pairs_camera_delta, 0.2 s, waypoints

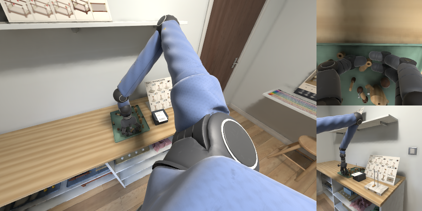R -213 216 848, 0 76 65, -93 24 -28, 7, tips 0 -18 159, 15 9 160, -15 15 161. Base. Head -56 40. Camera 723, 0 -76 -65

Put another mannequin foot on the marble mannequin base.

position x=+0 y=-4 z=-3 rotation rx=+0.1 ry=+0.0 rz=-0.1 grip=-7 thumb thumb_x=+0 thumb_y=+2 thumb_z=-2 index index_x=+0 index_y=-2 index_z=+0 middle middle_x=+0 middle_y=-4 middle_z=-1 | base forward=+0 left=+0 turn_left=+0.0 | head pan=+0.1 tilt=+0.0
